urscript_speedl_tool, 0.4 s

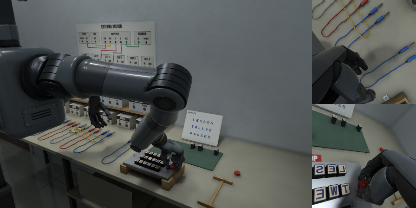R 58 536 812, -1 100 0, 95 1 31, 15, tips 13 29 123, 25 59 124, 6 63 125, -14 43 57. L -257 431 1048, 61 70 -36, 60 -71 -36, 46, tips 17 -16 124, 26 -79 125, 6 -78 124, -15 -79 121. Base. Camera 607, 0 31 95, 100 1 0

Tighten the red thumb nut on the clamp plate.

speedl(in_tool([0.006, 0.000, -0.022, 0.00, 0.02, -0.13]), a=5) # right
rq_move(210) # right
set_thumb([-0.028, -0.076, 0.028]) # right
set_index([0.003, 0.025, 0.009]) # right
set_middle([0.000, 0.040, 0.018]) # right
set_ring([0.000, 0.000, 0.000]) # right
speedl(in_tool([0.000, 0.000, 0.000, 0.00, 0.00, 0.00]), a=5) # left
rq_move(131) # left
set_thumb([0.000, 0.000, 0.000]) # left
set_index([0.000, 0.000, 0.000]) # left
set_middle([0.000, 0.000, 0.000]) # left
set_ring([0.000, 0.000, 0.000]) # left
set_base([0.000, 0.000, -0.005])
